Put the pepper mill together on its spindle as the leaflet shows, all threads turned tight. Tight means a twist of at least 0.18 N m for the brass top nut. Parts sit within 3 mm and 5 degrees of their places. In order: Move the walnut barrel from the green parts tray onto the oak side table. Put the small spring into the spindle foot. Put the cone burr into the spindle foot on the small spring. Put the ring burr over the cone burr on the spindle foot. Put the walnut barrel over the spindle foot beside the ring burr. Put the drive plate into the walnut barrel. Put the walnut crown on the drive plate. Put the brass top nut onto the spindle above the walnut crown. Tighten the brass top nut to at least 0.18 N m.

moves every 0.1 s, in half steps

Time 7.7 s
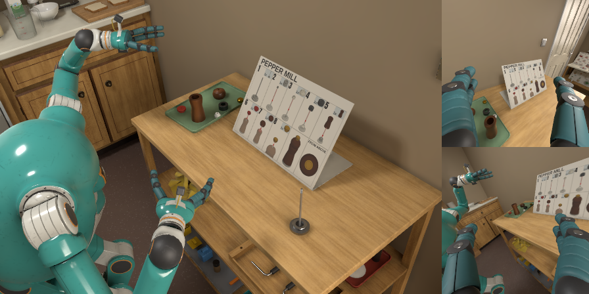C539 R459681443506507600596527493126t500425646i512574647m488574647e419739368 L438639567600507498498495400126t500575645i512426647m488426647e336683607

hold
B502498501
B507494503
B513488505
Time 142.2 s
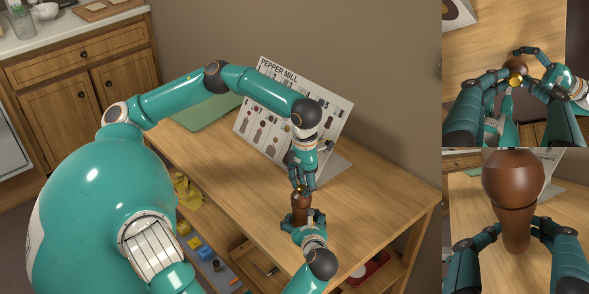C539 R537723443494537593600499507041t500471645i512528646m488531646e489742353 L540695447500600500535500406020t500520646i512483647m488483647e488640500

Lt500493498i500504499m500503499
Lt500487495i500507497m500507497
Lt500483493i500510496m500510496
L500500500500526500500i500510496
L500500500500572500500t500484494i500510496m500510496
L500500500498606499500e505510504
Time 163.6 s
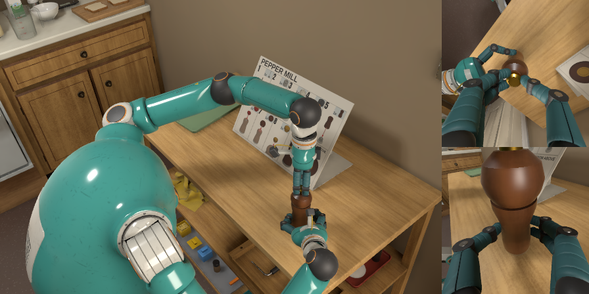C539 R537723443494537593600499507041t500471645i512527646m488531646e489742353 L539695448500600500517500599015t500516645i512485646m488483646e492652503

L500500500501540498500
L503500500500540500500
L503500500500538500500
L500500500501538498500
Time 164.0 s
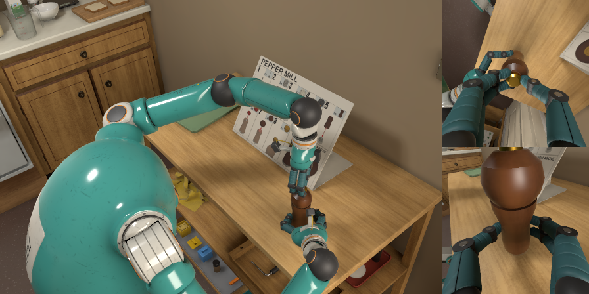C539 R537723443494537593600499507041t500471645i512527646m488531646e489742353 L539695448500600500548500588015t500516645i512485646m488483646e493653503

L500500500501540498500t500474487i500519492m500521492e498498503
L500500500500540500500t500472485i500520491m500522490
L503498500500540500500t500469483i500522490m500524489
L503498500500538500500t500467480i500525488m500527487
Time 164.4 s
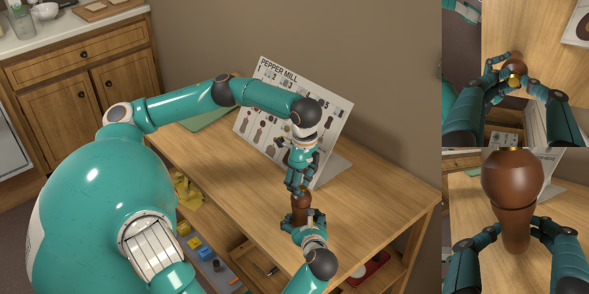C539 R537723443494537593600499507041t500471645i512527646m488531646e489742353 L540696448500600500572500570014t500516645i512485646m488483646e493653502

L500498500501538498500
L500498500500540497500
L501498498498540499500i500523488
L501498498500540500500e497498500
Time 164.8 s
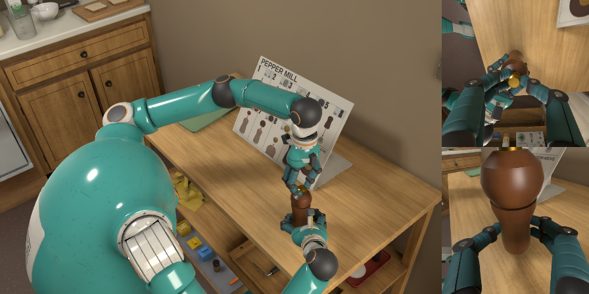C539 R537723443494537593600499507041t500471645i512527646m488530646e489742353 L540696448500600499587501549014t500516645i512487645m488483646e493654502

L501498498501538498500
L500498500501534498500
L500498500500524500500
L500498500500516500500
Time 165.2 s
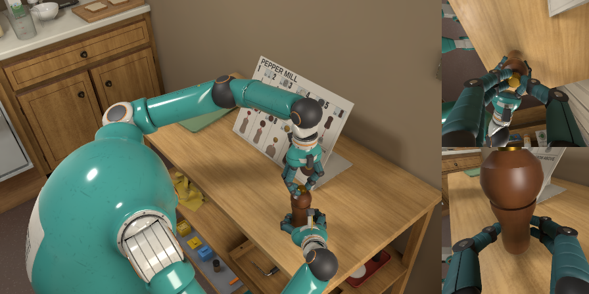C539 R537723443494537593600499506041t500470645i512527646m488530646e489742353 L540696447499600500596501526013t500516645i512487645m488483646e493654502

L500498500500514500500
L500498500500514500500
L500498500501514498500
L500498500501514498500
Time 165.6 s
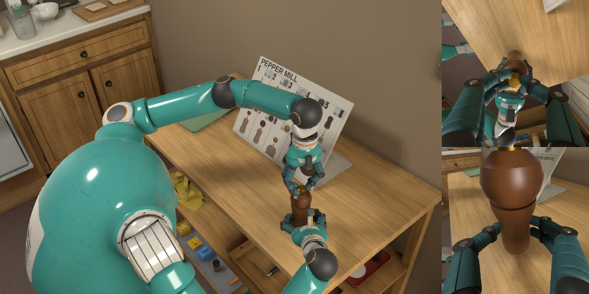C539 R537723443494537593600499506041t500470645i512527646m488530646e489742353 L540696447500600500599500517013t500516645i512487645m488483646e493654502

L500498500500514500500
Rt500535485i500475491m500470489 L502498501500514500500i500522490
L500498500500514500500
L500498500498514499500
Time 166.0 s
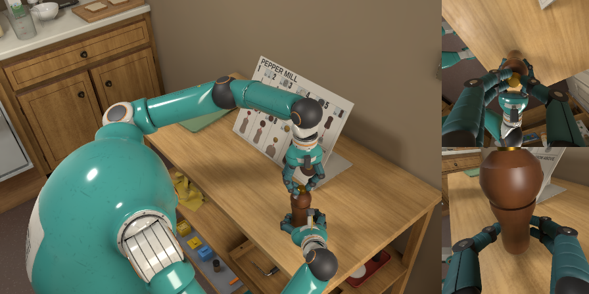C539 R537723443494537593600499506041t500470645i512526645m488530645e489742353 L540696447499600500600501507013t500516645i512487645m488483646e493655502

L500498500498514499500
L502498501501514498500
L500498500501514498500
L500498500500514500500
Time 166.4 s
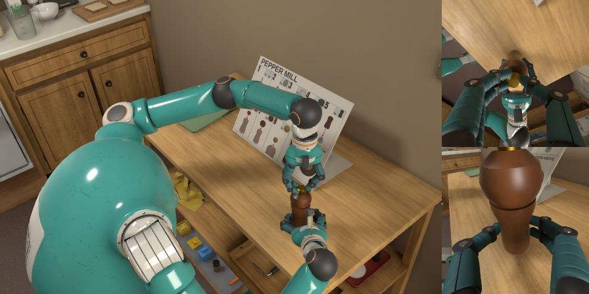C539 R537723443494537593600499506041t500470645i512526645m488530645e489742353 L540696447500600500600500497013t500516645i512487645m488483646e493655502

L502498501500514500500
L500498500500514500500e500492497
L500498500501514498500
R500500500500500500500 L502500501500496500500
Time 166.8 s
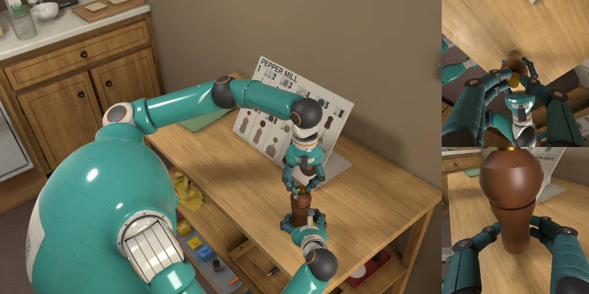C539 R537723443494537593600500506041t500470645i512526645m488530645e489742353 L540696447500600500599500489013t500516645i512487645m488483646e493654502

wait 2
R500502500 L500500500
hold
Rt500524492i500484495m500480495 Lt500478489i500514494m500519492
Rt500506499i500496499m500495499 Lt500494498i500504499m500505499
R500500500t500499500i500501500m500501500 Lt500501500i500499500m500499500
Rt500498500i500502500m500502500 L500500500t500502500i500498500m500498500
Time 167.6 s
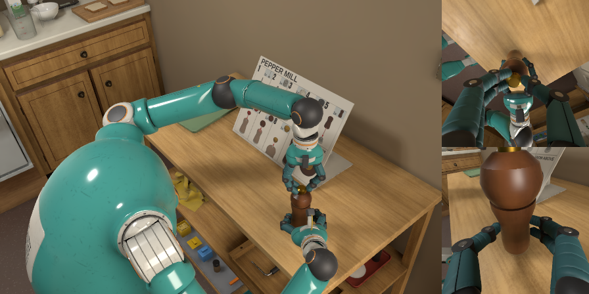C539 R537722443495537593600500506045t500468646i512528646m488532646e489742353 L540696447499600500600501493017t500518645i512486646m488481647e493654502

Rt500497500i500503500m500503500 Lt500503500i500497500m500497500
Rt500495500i500506500m500505500 Lt500505500i500494500m500496500
Rt500485500i500515501m500514501 Lt500514500i500484501m500487500
Rt500482500i500519501m500518501 Lt500512500i500483500m500489500
Rt500486500m500513501 Lt500508500i500489501m500493500
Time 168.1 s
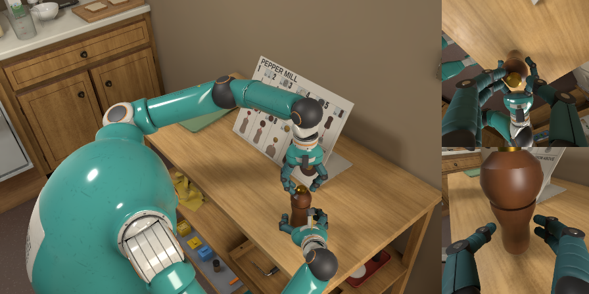C539 R537723443494537593600500506070t500455646i512541647m488544647e489742353 L540696447500600500600500493040t500529646i512473646m488471647e493654502

Ri500509500 Li500497500
hold
hold
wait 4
R500498497 L500496500
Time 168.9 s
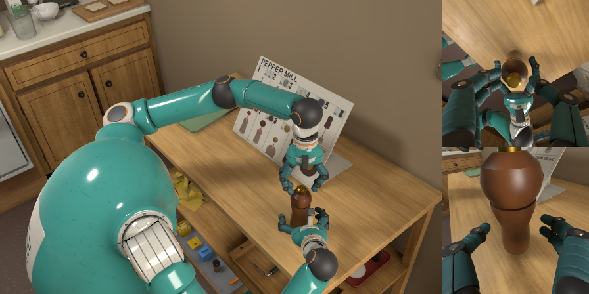C539 R537722443494537593600500506084t500448646i512550647m488550647e489742353 L540696447500600500600500493045t500531646i512469647m488469647e493654502

R501494488 L499484502
R501490476 L494470501
R501486461 L486458505
R503480452 L477450510e490464513
